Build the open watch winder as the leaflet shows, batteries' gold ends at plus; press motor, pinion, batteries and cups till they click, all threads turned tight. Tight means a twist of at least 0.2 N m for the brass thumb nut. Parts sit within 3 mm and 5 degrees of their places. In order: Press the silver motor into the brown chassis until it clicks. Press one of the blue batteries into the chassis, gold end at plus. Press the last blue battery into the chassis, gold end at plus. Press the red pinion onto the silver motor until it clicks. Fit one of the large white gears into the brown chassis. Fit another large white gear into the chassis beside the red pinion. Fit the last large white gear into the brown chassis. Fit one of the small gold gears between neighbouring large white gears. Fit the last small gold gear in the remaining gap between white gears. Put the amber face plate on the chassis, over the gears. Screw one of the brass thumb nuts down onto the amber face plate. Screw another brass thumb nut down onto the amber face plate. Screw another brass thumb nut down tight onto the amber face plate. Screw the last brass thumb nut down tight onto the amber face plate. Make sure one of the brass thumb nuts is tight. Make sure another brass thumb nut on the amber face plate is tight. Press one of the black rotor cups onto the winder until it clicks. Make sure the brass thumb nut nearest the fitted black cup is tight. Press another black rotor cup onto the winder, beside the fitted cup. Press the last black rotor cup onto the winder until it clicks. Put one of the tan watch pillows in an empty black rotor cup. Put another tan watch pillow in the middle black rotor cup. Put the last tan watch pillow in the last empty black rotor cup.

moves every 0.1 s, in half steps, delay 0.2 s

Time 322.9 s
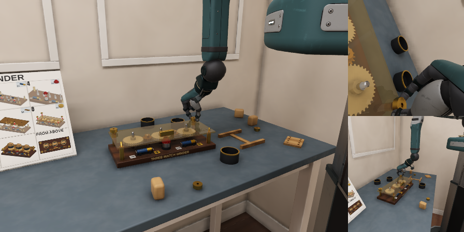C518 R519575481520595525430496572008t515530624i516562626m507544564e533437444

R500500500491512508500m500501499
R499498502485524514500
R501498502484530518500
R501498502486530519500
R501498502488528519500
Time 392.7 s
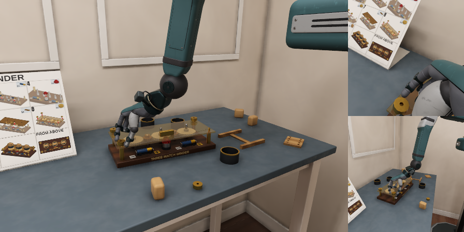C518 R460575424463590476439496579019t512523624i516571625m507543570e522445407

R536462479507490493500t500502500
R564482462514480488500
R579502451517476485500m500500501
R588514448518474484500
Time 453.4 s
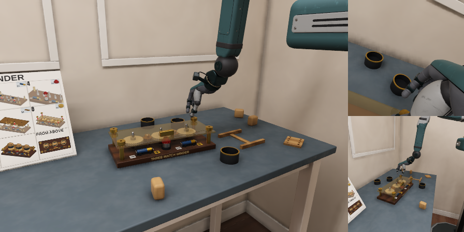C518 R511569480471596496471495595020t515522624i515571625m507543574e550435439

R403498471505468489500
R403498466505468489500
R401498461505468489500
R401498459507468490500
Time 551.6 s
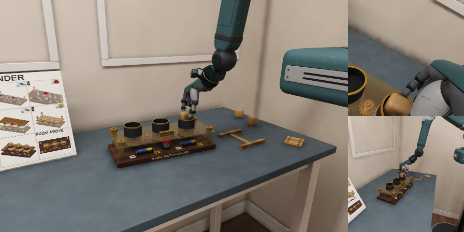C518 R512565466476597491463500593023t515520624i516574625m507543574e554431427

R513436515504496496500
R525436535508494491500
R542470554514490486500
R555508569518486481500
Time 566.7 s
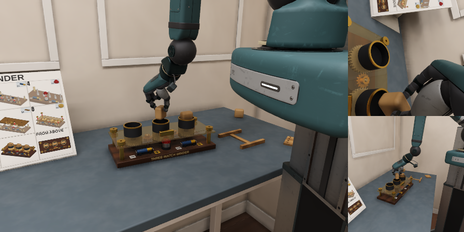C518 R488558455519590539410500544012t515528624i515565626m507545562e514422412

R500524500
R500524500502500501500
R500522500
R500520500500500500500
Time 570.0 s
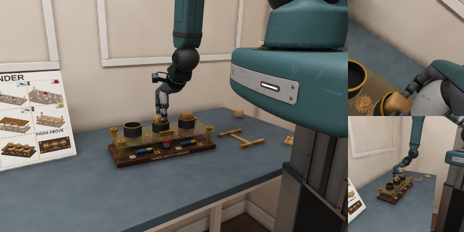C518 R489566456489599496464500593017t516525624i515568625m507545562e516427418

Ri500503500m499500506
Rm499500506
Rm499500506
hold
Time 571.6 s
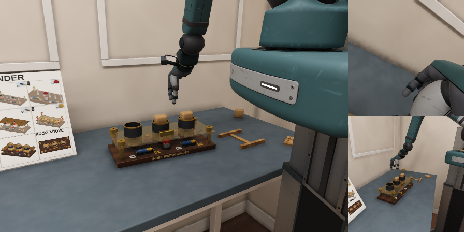C518 R502557485491600498480500598024t516520624i515574626m506543574e528426422

R569520585501514498500
R573518580501516498500
R575516577501516498500
R579514575501514498500
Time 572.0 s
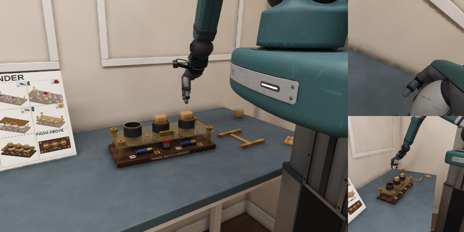C518 R515561503492600499491501600024t516520624i515574626m506543574e535434430

R582514571501514498500
R585514567501514498500
R589514564501514498500
R590514560501514498500
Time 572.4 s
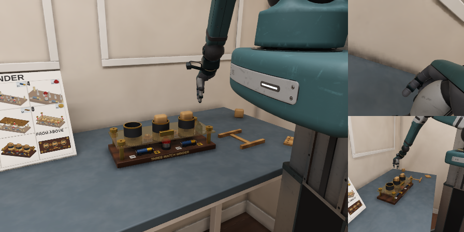C518 R532565518493600499502501600024t516520624i515574626m506543574e544442436

R591514558501514498500
R593514555501514498500
R597514550501514498500
R598512546501514498500
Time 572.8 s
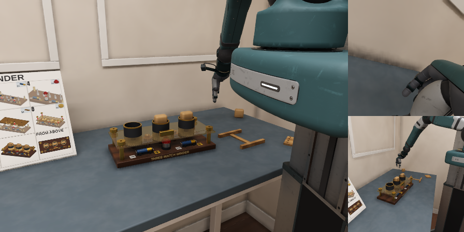C518 R551568531493600500512501599024t516520624i515574626m506543574e553453440

R597512543501514498500
R595512539501512498500
R587514533501512498500
R565520522
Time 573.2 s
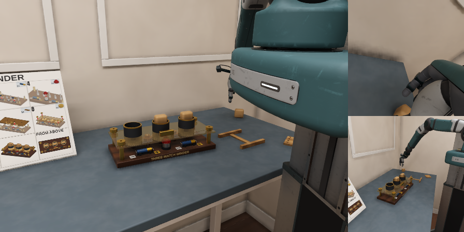C518 R572571541494600500522501597024t516520624i515574626m506543574e562464442

R541524512501504498500
R518516506
R506506502
hold
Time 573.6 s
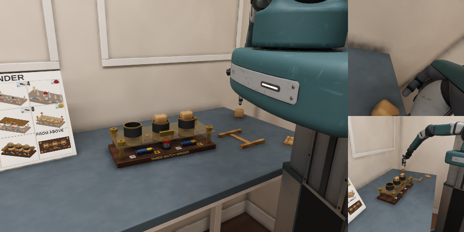C518 R581575544495600501526501597024t516520624i515574626m506543574e566474443

hold
hold
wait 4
R496514499
R493530500500498500500
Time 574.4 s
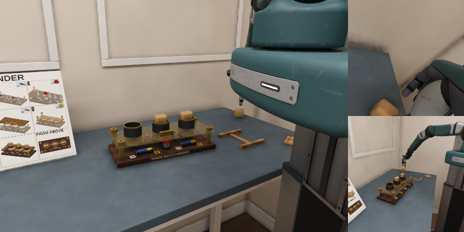C518 R582575544495600501526500597024t516520624i515574626m506543574e566474443

R494540501
R497540500
R500532500
R500522500
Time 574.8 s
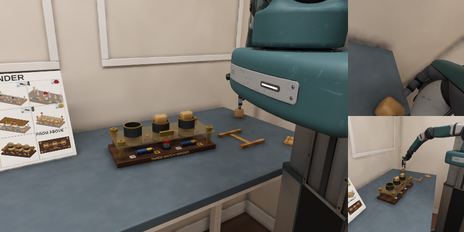C518 R581581544495600501525500597024t516520624i515574626m506543574e566481443

R500512500
hold
hold
R500500500
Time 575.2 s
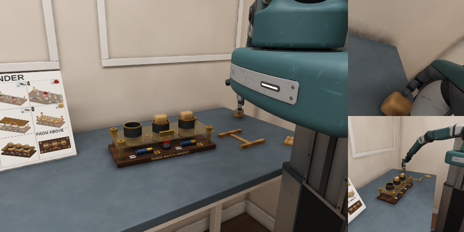C518 R580586545495600501525500597024t516520624i515574626m506543574e566485443

hold
Rt500505500i500494500
hold
Ri500494500
Rt500503500i500494499
Rt500503500i500494499
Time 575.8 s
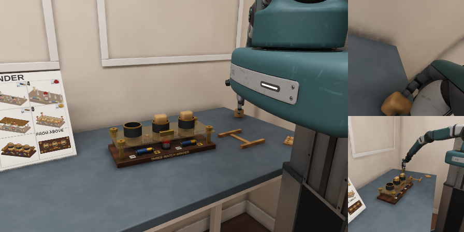C518 R580586545495600501525500597017t516524624i516569626m506543574e566485443

Ri500495500
Rt500501500i500499500
Rt500505499i501496499m500500499
Rt500507498i501494498m500500497
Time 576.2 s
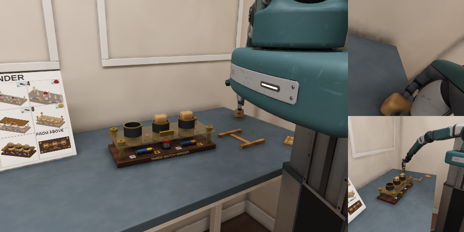C518 R580586545495600501525500597014t516525624i515565626m506543574e566485443

hold
Rt500508498i500493498m500500497
Rt500507499m500500497
Rm500500497
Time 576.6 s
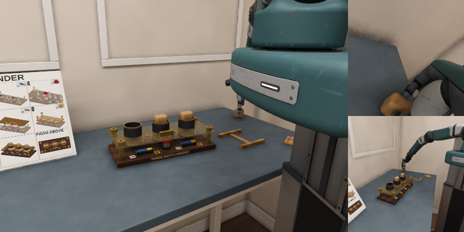C518 R580586545495600501525500597012t515527624i516564625m506544571e566485443

R498496499m500500497
R493476500500498500500
R483456500m500500497
R453450493500494500500
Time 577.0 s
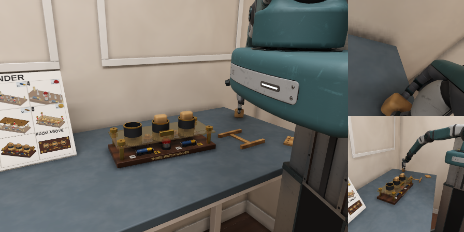C518 R580584545495600501525500597012t515527624i515564625m506544567e565482443

R422456488500488500500m500500497
R405460485500486500500
R400464482500486500500
R400470474499484502500m500501499
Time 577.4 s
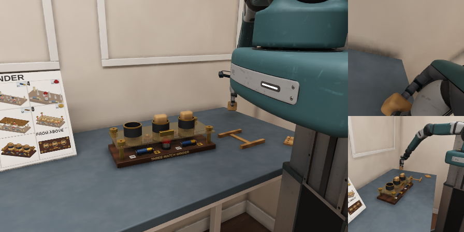C518 R566574543495600501518500598012t515527624i515564625m506544564e559468443

R397474468497484500500
R398480461497484500500
R398484456500484500500
R402486451500484500500
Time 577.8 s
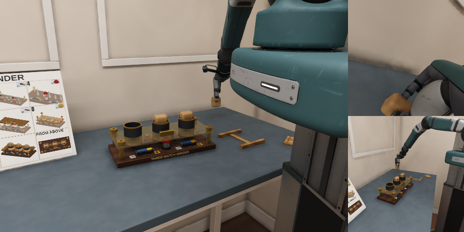C518 R544568536495600500506500600013t515527624i515564625m506545563e549456441

R403486447500484500500
R405486444499484502500
R407486440499484502500
R410486437500484500500
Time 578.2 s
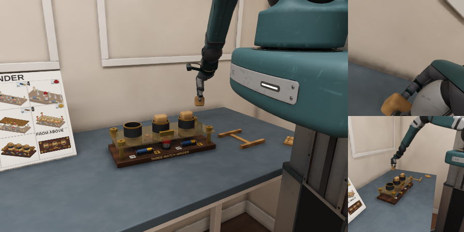C518 R524565525495600500494500600013t515527624i515564625m506545563e540447438

R411486436500482500500
R414486431497482500500
R417486427497484500500
R419484424499484502500
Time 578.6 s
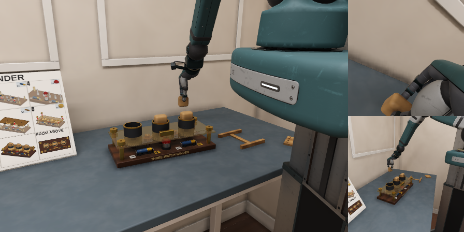C518 R506562511495600499481500598013t515527624i515564625m506545563e531439432

R424484420500482500500
R427484417500482500500
R431486415500482500500
R435486413498482499500
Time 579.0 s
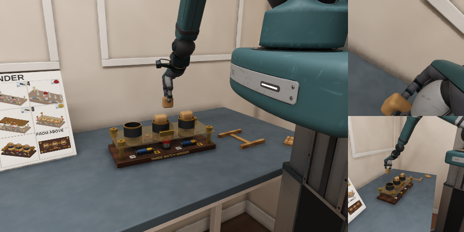C518 R490559494495600499469500595013t515527624i515564625m506545563e523432425

R437484410498482499500
R440484405499482502500
R444484403500482500500
R450484402500480500500
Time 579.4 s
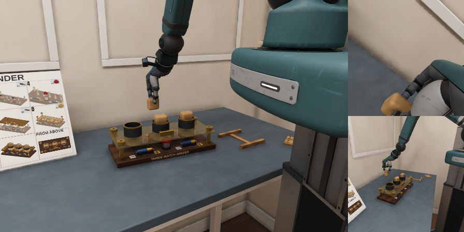C518 R477556475495600498456500590013t515527624i515564625m506545563e516425417

R456484401498480499500
R460488402498480499500
R467494409499482502500
R479514440499490502500
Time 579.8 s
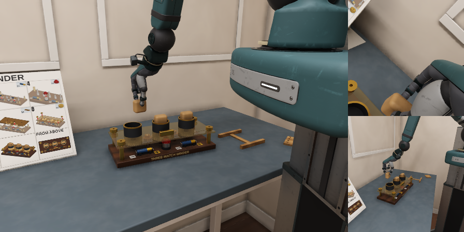C518 R468552454496600497443500582013t515527624i515564625m506545563e512419407

R488532472
R494528491498498499500
hold
hold
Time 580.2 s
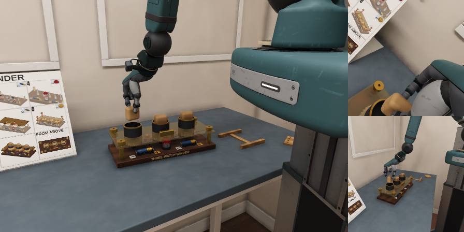C518 R465557446496600496439500579013t515527624i515564625m506545563e508421406

R500498497
hold
hold
R499500502
